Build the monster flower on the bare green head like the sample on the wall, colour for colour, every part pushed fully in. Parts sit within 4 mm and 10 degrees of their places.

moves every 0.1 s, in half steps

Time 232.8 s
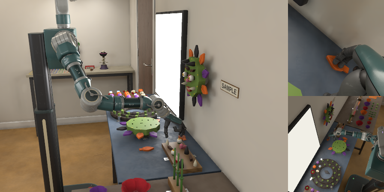C516 R539648579501600500596499527062t515508624i524586625m506586625r490540566l478539559e436590551

R516490508
R532494514
R538496518m501500499
R538496516
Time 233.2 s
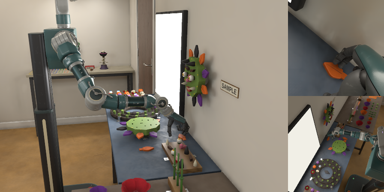C516 R545647582500600500596500527062t515508624i524586625m506585626r490540566l478539559e442589555

R522496510
hold
hold
hold
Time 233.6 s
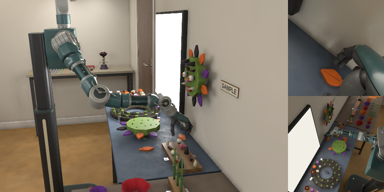C516 R548647583500600500596500527062t515508624i524586625m507586625r490540566l478539559e445588557

R498498502
R498498502t500496500i500504500m500504500
R496498498502500500500
R496502496t500496500
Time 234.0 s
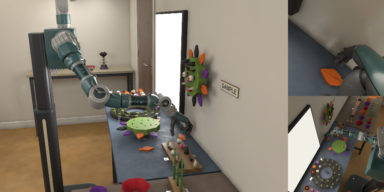C516 R548647582500600501596500527069t515505624i524589625m507589625r490540566l478539559e444588557

R496506494
R496510498
R496512500
R498510502
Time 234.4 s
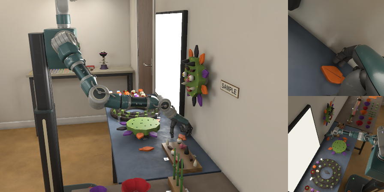C516 R547650581500600501596500527070t515504624i524589625m507589625r490540566l478539559e444589557

hold
R498498502
hold
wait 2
R496500502498500502500t500503500i500497500m500497500
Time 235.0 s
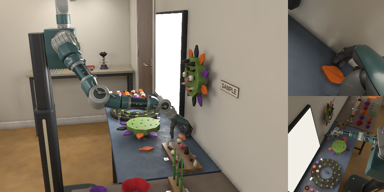C516 R547650581500600500596500527070t515504624i524589625m507589625r490540566l478539559e444589558

R496502502t500509500i500491500m500491500
Rt500512500i500488500m500488500
Rt500512500i500488500m500488500
Rt500510500i500488500m500488500
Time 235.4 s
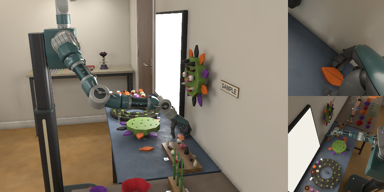C516 R547651582499600500596501527045t515516624i524576625m507576625r490540566l478539559e445589558

R498498502t500510500i500489500m500489500
Rt500509500i500495500m500496500
Rt500499500i500496500m500496500
Rt500503499i500498499m500498499r500500499
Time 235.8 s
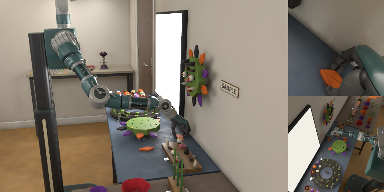C516 R547651582499600500596501527034t515520625i524569626m507570625r490540566l478539559e445589558

R498496502t501508498i499495499m499495499r500500497l500500498
R498488502t501515496i499494498m499495498l501500497
R496476502t501514497r500500497
R492458504t501514497i499492498m500493498r500500497l501501497
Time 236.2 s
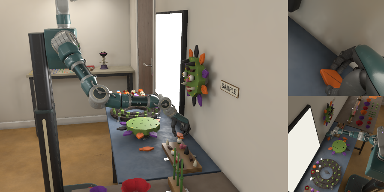C516 R547647582499600500596501527032t515522624i524569625m506569625r490540563l479539557e444588557

R484442508r500500497
R464432522500496500500r500500497l500500498e480490462
R440432538500494500500r500500497l500500498
R414442554500492500500
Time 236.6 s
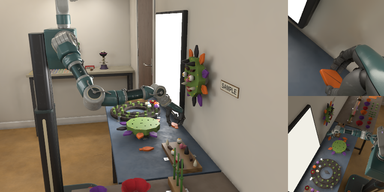C516 R538634587500600500596500529032t515522624i524569625m506569625r491540559l479540554e440587550

R396454564500490500500r500501498l500501498
R388472568500488502500
R390486570500488502500
R390496570500488502500r499501499l500501498
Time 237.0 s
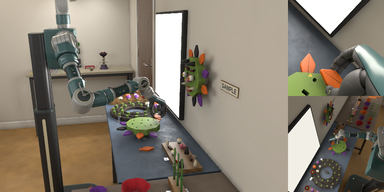C516 R515628602500600499593500537032t515522624i524569625m506569625r491541558l479541552e428589543

R388500570500488502500
R388500570500488502500
R392500568502488500500r500501499
R400502564502490500500
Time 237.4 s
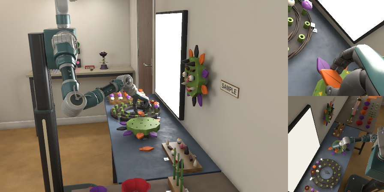C516 R492629616500600500589500545032t515522624i524569625m506569625r490542557l478542551e418592542

R412506554500492502500
R438520538500494502500
R464538524500496500500
R484546512
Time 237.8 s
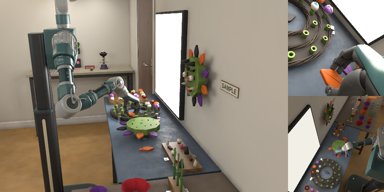C516 R481634623500600500587500548032t515522624i524569625m506569625r490542556l478542551e411596545

R494544504
R498528500
hold
R498500502
Rt500514498r500501499
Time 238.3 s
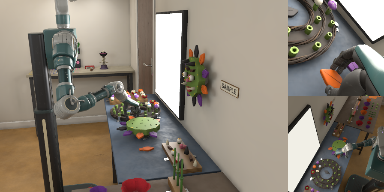C516 R480639623500600500587500548032t515522624i524569625m506569625r490542556l478542551e409597545

R498500502500498500500
R500500500500494500500
R502502498500492500500
R504502498500492500500
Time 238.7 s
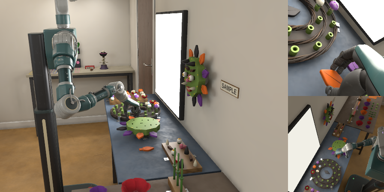C516 R481640623500600500586500552032t515522625i524568625m506569625r490543556l478542551e410596544

R502500500500492500500
R500500500
hold
hold
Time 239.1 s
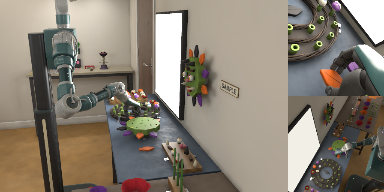C516 R481640622500600500584501555032t515522625i524568625m506569625r490543556l478542551e411595543

hold
hold
R498500502498500502500
R500500498
R502498496
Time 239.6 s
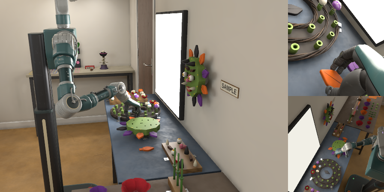C516 R482640622499600499584502555032t515522625i524568625m506569625r490543556l478542551e412595543

R502498494
R502498494
hold
hold
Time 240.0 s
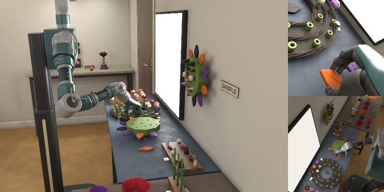C516 R482640621499600499584502554032t515522625i524568625m506569625r490543556l478542551e412594542

hold
R502500494
R506500488
R506500486
R506498488
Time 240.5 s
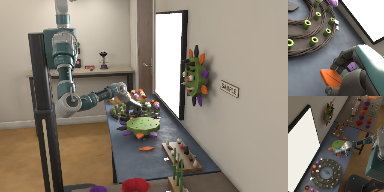C516 R484640619499600499584502555032t515522625i524568625m506569625r490543556l478542551e412593541

hold
R500500498
hold
hold
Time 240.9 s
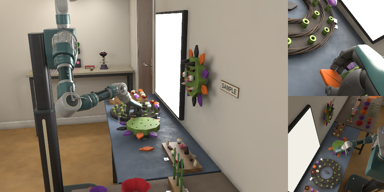C516 R484640618499600499584502555032t515522625i524568625m506569625r490543556l478542551e412592540

R498498500t500511497i499495499m500495498
Rt500504500i500498500m500498500
Rt500499500i500501500m500501500
Rt500499500i500501500m500501500
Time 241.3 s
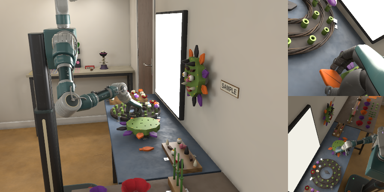C516 R484640618499600499584502554034t516521625i524570625m506569625r490543556l478542551e412592540

R498498502t500498500i500502500m500502500
R498498502t500498500i500502500m500502500
Rt500495500i500506500m500506500r500499501l500499501
R498496502t500491500i500511500m500511500r500499502
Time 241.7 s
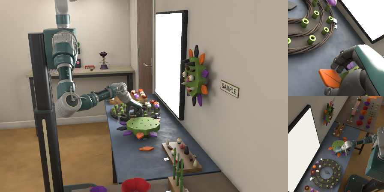C516 R484640617499600499584502554039t515518625i524573625m506573625r490543556l478542551e412592540

R498488502t500489500i500512500m500513500r500499505l500499504
R498478504t500492500r500499504l500499504
R498466518500492500500r500499507l501498506
R498456538500482500500l501499504
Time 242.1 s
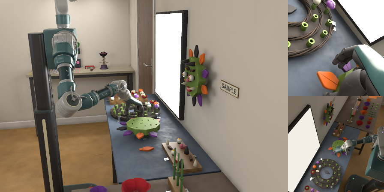C516 R484635619499600499583502556062t515508625i524584625m506585625r490541561l478540555e414592540

R500460566500468500500i500501500r500499505l501499504
R500470594502456500500r500500502
R500482614502446498500
R498494622502442498500t500501500
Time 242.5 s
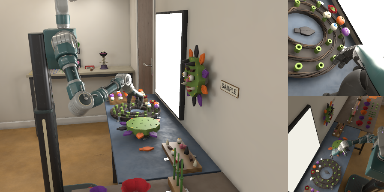C516 R484629637499600499562501579063t515508625i524585625m506585625r490540566l479539559e428594549

R500500624502442500500
R500504624502442500500
R500516622502442498500
R498534614502444498500
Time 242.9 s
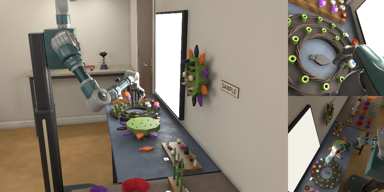C516 R485631663500600499523501597062t515508625i524585625m506585625r490540566l479539559e443595569

R498554594502456500500
R498568568502468500500
R498566536502482498500
R498552514
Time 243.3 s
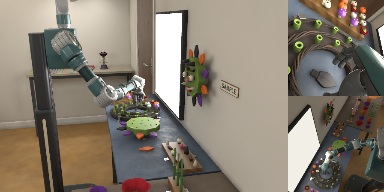C516 R485643679500600500497500600062t515508625i524585625m506585625r490540566l479539559e448596584

R496530502
R498510500500500500500
hold
hold
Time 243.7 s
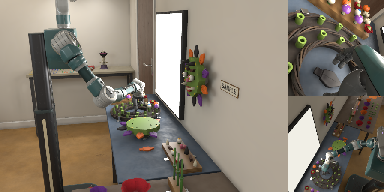C516 R485647679500600500496500600062t515508625i524585625m506585625r490540566l479539559e447597584

R500512504t500501500i500497500m500497500
R500524506498500500500t500507500i500492500m500492500
R500520506t500510500i500488500m500488500
Rt500510500i500488500m500488500
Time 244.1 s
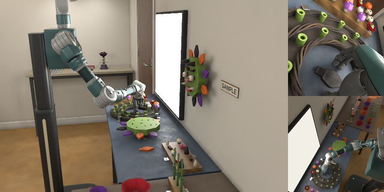C516 R485651680500600499496501600050t515514625i524578626m506578625r490540566l479539559e447597586

Rt500510500i500489500m500489500
Rt500510500i500494500m500495500
Rt500500499i500499500m500499500
R498498500t500504499i499497499m500498499r500500499l500500499
